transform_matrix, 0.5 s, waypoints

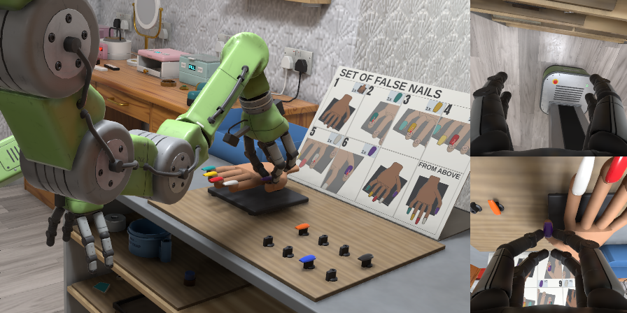R 667 12 856, 42 1 -91, -2 100 0, 11, tips 18 -14 147, 18 13 147, -18 11 145, -18 -7 145. L 340 207 683, -1 0 -100, 11 -99 0, 126, tips 18 74 147, 18 -74 147, -18 -74 147, -18 74 147. Base. Camera -178 -838 1246, 63 72 -29, 77 -64 7
right matrix: -0.906 -0.016 0.423 0.667 -0.015 1.000 0.007 0.012 -0.423 0.000 -0.906 0.856; gripper: 0.011; thumb: 0.018 -0.014 0.147; index: 0.018 0.013 0.147; middle: -0.018 0.011 0.145; ring: -0.018 -0.007 0.145
left matrix: 0.994 0.110 -0.010 0.340 0.110 -0.994 -0.003 0.207 -0.010 0.002 -1.000 0.683; gripper: 0.126; thumb: 0.018 0.074 0.147; index: 0.018 -0.074 0.147; middle: -0.018 -0.074 0.147; ring: -0.018 0.074 0.147
base: 0.000 0.000 0.000

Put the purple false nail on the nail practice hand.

right matrix: -0.905 -0.017 0.424 0.666 -0.015 1.000 0.008 0.012 -0.424 0.001 -0.906 0.848; gripper: 0.000; thumb: 0.019 -0.011 0.146; index: 0.020 0.009 0.146; middle: -0.018 0.010 0.145
left matrix: 0.994 0.110 -0.009 0.340 0.110 -0.994 -0.003 0.207 -0.010 0.002 -1.000 0.683
